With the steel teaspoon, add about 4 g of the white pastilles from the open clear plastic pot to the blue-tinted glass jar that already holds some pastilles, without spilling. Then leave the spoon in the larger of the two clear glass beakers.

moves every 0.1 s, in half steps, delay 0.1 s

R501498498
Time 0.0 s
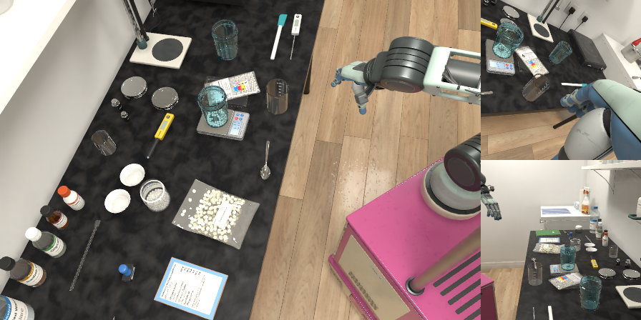C560 R548688397501600500450500587081t513490603i518589604m503590605r489590602l476588586e659644336

Rm500499500
Ri498500500m500484499r500491501l500498501
Ri496500500m500463488r500464495l502480506
R500500500i496500500m501453468r502447473l505455497
Ri497500500m502465463r502458456l506449473
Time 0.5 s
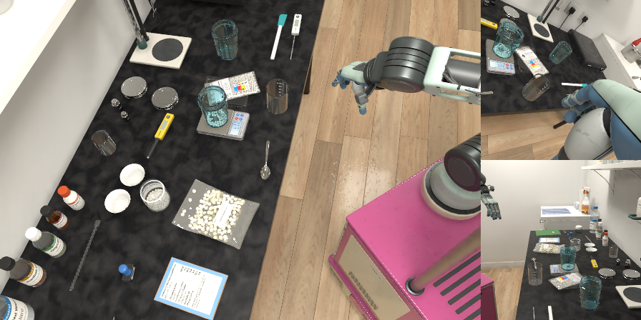C560 R548688397501600500450500587068t513490603i514589604m504551592r489552595l478564591e659644336

Rm501485474l503469461
Rl502491469
Rm500499495l500500489
Rt500501500m500500496r500500496l501500496
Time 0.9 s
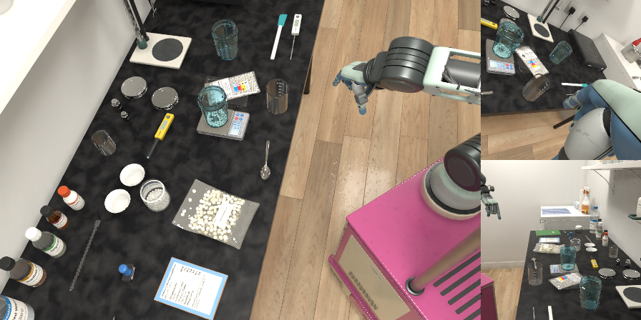C560 R548688397501600500450500587060t513489603i513589604m505536566r491533559l482533552e659644336

R498502499500498500500t500508501i500492501
R491510500497494501500t500511498i500489497
R479524503493488501500t500513492i500486490l500500499
R468536507490482502500t500513487i500488487
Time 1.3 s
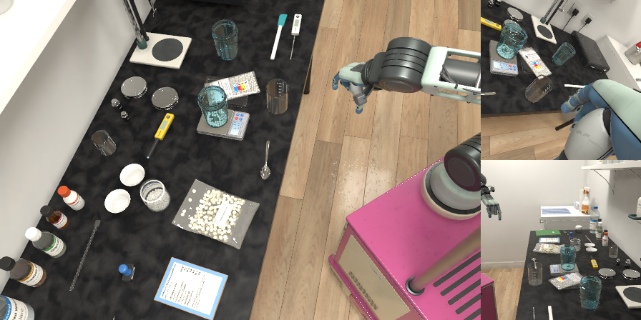C560 R545691397501600498446502584042t513501602i513575601m505537563r491533556l482533550e658642339

R458548509488476501500t500510489i500490491
R449558510484472501500t501511494i501490496
R445562510481470502500t501510498i501491499
R444562512483468503500t501511499i501495499
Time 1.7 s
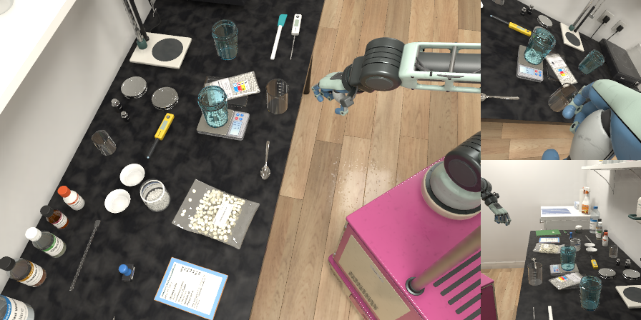C560 R534703399501599486430511570021t514515591i514562592m505537563r491533556l482533550e651636357

R444564512483468503500i501495500
R444564512483468503500t500502499i501497499r500500499
R444564512483468503500t500504498i502489496m501500498r500500498l500500498
R442564511483468503500t500499500i500498500m501500500r500501500l501500500
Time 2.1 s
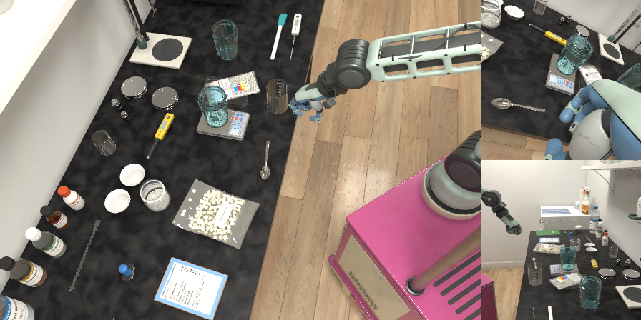C560 R522717402505597474414517549011t514522590i515555590m505537562r491533555l482533550e638632378

R442562511483470503500t500501500i499500501l500500501
R443564514483470503500t501508497i501493498m500500499r500500499l500500499
R447566511483470503500t500500501i500500501m499500500r500499500l500500501
R447566509486472502500t500498501i499503501r500499500l501500500
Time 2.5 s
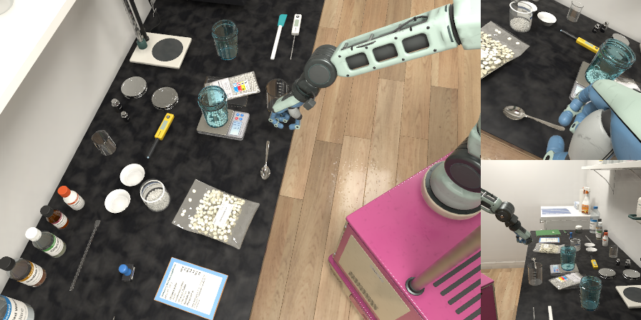C560 R509732404511593464405521525004t515527589i516550590m505537561r492534555l482533549e620635398

R452568509488476501500m500500501r500500501l500500501
R455572508488480501500
R464568506490486502500
R472562505495490502500
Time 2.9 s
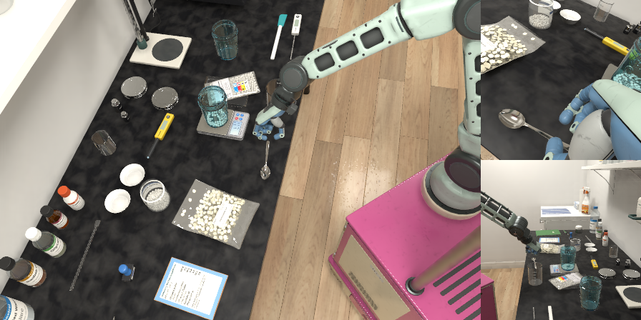C560 R499747406516589458403521508011t514523590i514556591m505536562r492533556l482533550e604644417

R481546502497494501500
R487530500
R494516499499498502500
R498504499
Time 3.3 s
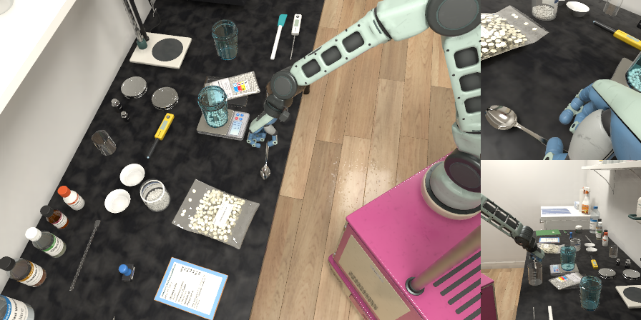C560 R496755406517589457402521504011t514523590i514556591m505536562r492533556l482533550e598648424

R500498500500500500500
hold
hold
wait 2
R503496497
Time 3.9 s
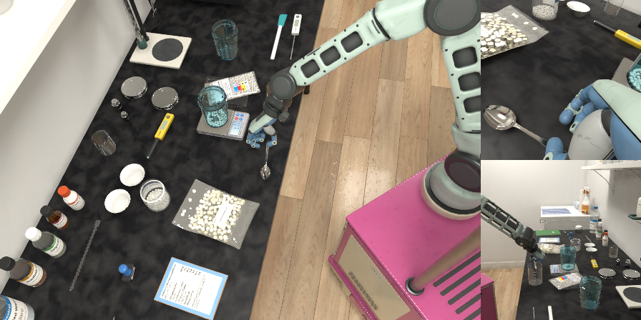C560 R496755406517589457402521504011t514523590i514556591m505536562r492533556l482533550e598649424

hold
hold
hold
R503502499
R504508500
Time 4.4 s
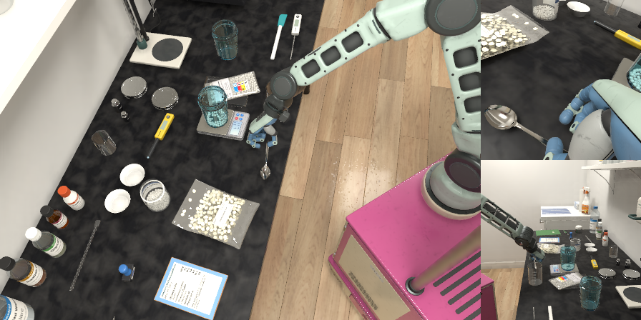C560 R496755406517589457402521504011t514523590i514556591m505536562r492533556l482533550e598648424

R508516502500498500500
R510520502500496500500
R508516502
R506510501
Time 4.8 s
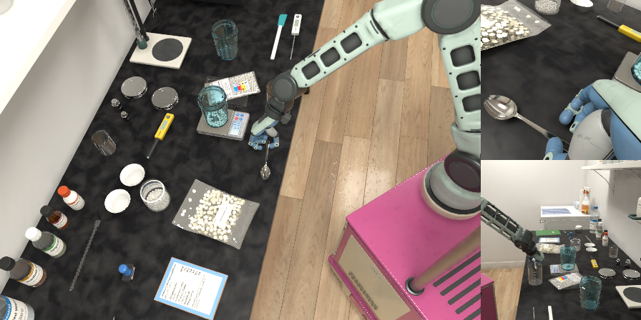C560 R497759407518589457402521502011t514523590i514556591m505536562r492533556l482533550e598650427

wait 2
R501498498
hold
R501500498
R501504498
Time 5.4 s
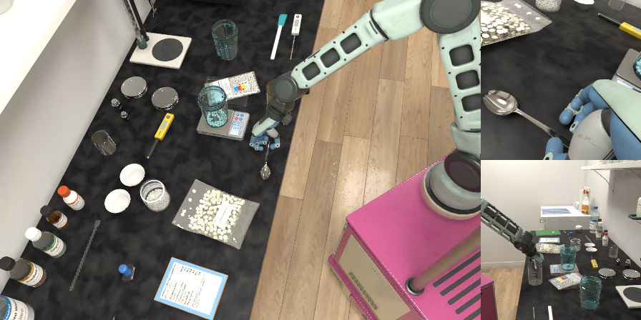C560 R498760407518589457402521502011t514523590i514556591m505536562r492533556l482533550e597650427

R501506498
R501508498
R501508498
R503510499
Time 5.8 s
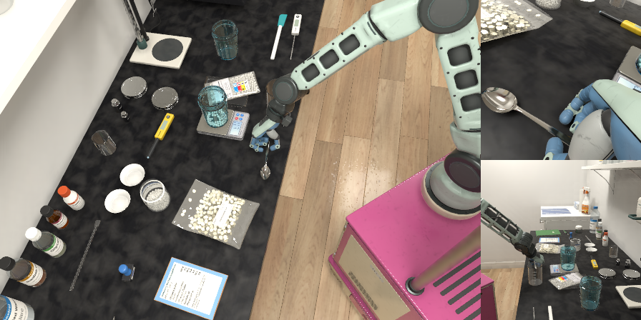C560 R498763407518589457402521502011t514523590i514556591m505536562r492533556l482533550e596651428

R503508499
R501498498
hold
Ri500500501
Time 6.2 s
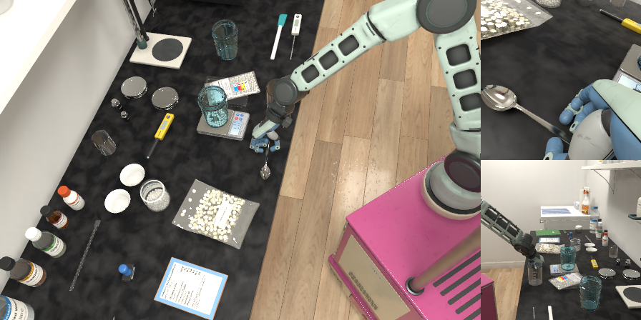C560 R498763407518589457402521502010t514523590i515556592m505536562r492533556l482533550e596651429

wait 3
Rt500501500i500499500
R501500498t500505500i500495500
R501504498
R501504498i500495500
R501506498i500496501
Rt500501500i500496501
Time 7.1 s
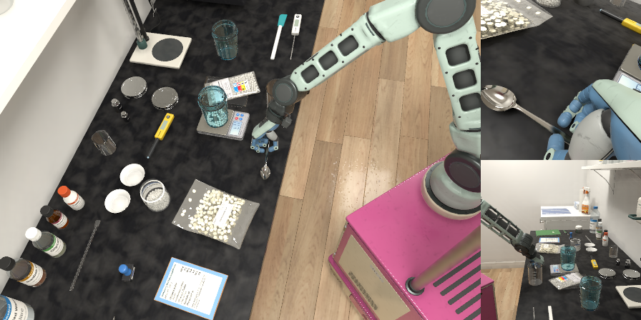C560 R497764407518589457402521502003t514528590i515550591m505536562r492533556l482533550e596652429

R503504497t500502500i500496501
Rt500503500i500496500
Rt500504500i500496500
Rt500500499i500499500
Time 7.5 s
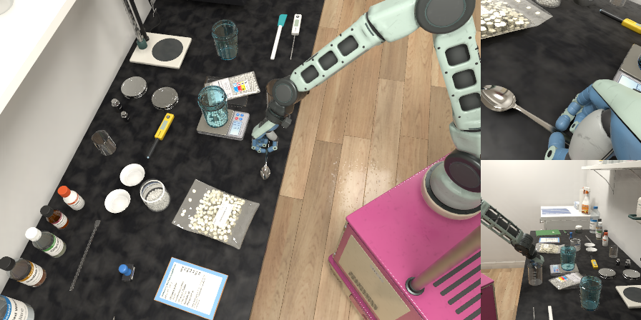C560 R497764407517589457402520502000t514529591i516546591m505536562r492533556l482533550e596652429

Rt501503498i501497498m500500499r500500499l501500499
Rt501505498i501496498r500501498
R501502498m500500498l500500498
R499500497t500505498
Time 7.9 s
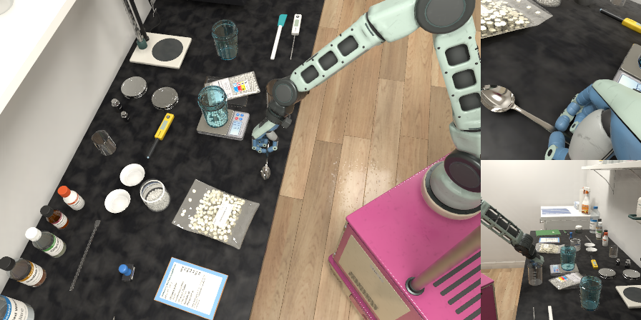C560 R497764407518589457402521502000t515530590i516544590m505536561r492534554l482533549e596652429

R497498497t500506497i500497499r500500499
Rm500500499r500500499l500501499
R498496499
Rt501507496i501496498m500500499r500500499
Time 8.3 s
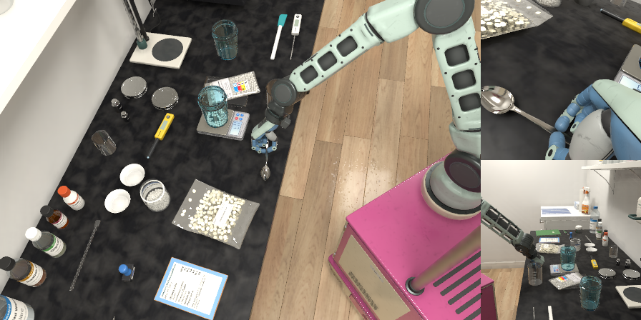C560 R497764407518589457402521502000t514530591i516544591m506536560r492534553l482533548e595652429

Rt502508496i501495498m500500498r500500498l501500499
R501498498t502509496i501494498l501500498
Rt502510495i501494497m500500498r500500498
Ri501494497m500500498r500501498
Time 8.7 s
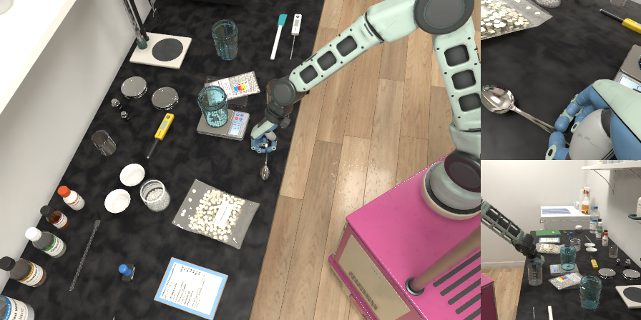C560 R497764407518589457402521502000t514530591i516543591m506537558r492534551l482534546e595652429

Rt502511493i501493496m500500498l500501499
hold
R501500498t502513492i501492496m500501498r500501498l500501499
R498500499
